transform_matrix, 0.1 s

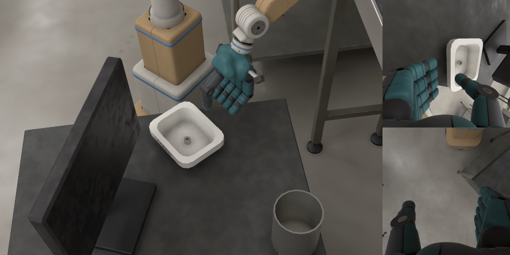R 662 -241 276, 0 0 -100, 0 100 0, 156, tips 0 -96 181, 43 93 184, 14 93 184, -14 93 184, -43 93 184. L 241 422 104, 49 -11 -86, 84 -21 50, 44, tips 0 36 180, 43 -33 184, 14 -33 184, -14 -33 184, -43 -33 184. Camera 995 1087 1286, -42 -44 -79, -64 76 -9
right matrix: -1.000 0.000 -0.002 0.662 0.000 1.000 -0.003 -0.241 0.002 -0.003 -1.000 0.276; gripper: 0.156; thumb: 0.000 -0.096 0.181; index: 0.043 0.093 0.184; middle: 0.014 0.093 0.184; ring: -0.014 0.093 0.184; little: -0.043 0.093 0.184
left matrix: 0.235 0.839 0.490 0.241 0.972 -0.206 -0.114 0.422 0.005 0.503 -0.864 0.104; gripper: 0.044; thumb: 0.000 0.036 0.180; index: 0.043 -0.033 0.184; middle: 0.014 -0.033 0.184; ring: -0.014 -0.033 0.184; little: -0.043 -0.033 0.184

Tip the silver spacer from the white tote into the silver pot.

right matrix: -1.000 -0.001 -0.001 0.662 -0.001 1.000 -0.002 -0.241 0.001 -0.002 -1.000 0.276
left matrix: 0.226 0.841 0.491 0.257 0.974 -0.198 -0.110 0.417 0.004 0.503 -0.864 0.098
